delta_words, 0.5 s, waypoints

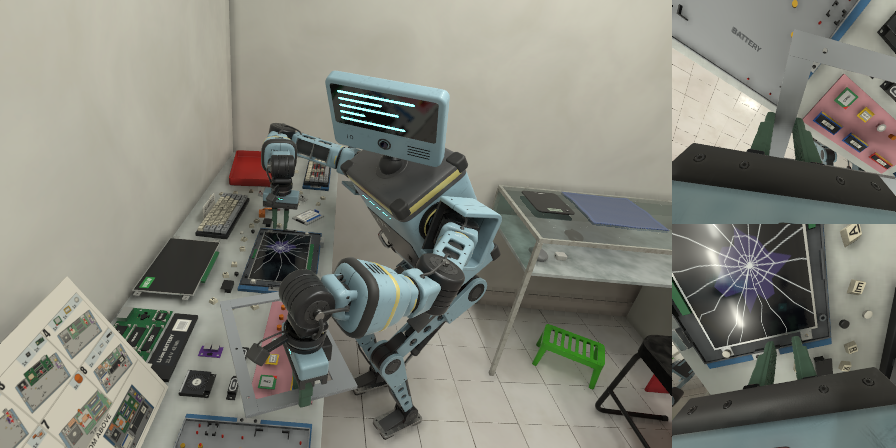R -124 699 1249, -1 100 0, -100 -1 3, 23. L -6 629 526, 1 100 0, -36 1 93, 26. Base. Camera 742, 4 48 88, 100 -9 0

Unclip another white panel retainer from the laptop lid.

R right 87 down 7 tipaway 0 L right 0 tipaway 0 close 26 B500500500
